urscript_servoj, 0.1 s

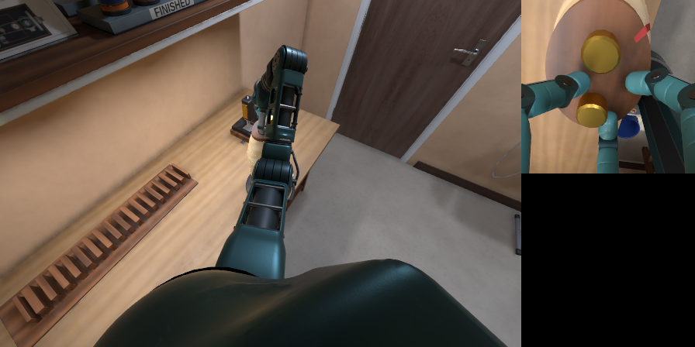R joints 46 59 76 29 -103 148, 507 -380 361, 0 1 -100, -100 -1 0, 36, tips 0 -26 152, 22 13 152, -23 14 153. Torso joints 744. Base. Head -36 54. Camera 86 -48 830, 48 -34 -81, -59 -81 0
servoj([0.8110, 1.0308, 1.3181, 0.5051, -1.8056, 2.5758])
rq_move(193)
set_thumb([0.000, -0.026, 0.152])
set_index([0.022, 0.013, 0.152])
set_middle([-0.023, 0.014, 0.153])
set_torso([0.744])
set_base([0.000, 0.000, 0.0000])
set_head([-0.6280, 0.9407])

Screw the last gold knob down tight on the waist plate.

servoj([0.7655, 1.0346, 1.3031, 0.4796, -1.7766, 2.5978])
rq_move(194)
set_thumb([0.000, -0.027, 0.152])
set_index([0.023, 0.013, 0.152])
set_middle([-0.022, 0.013, 0.152])
set_base([0.000, 0.000, -0.0011])
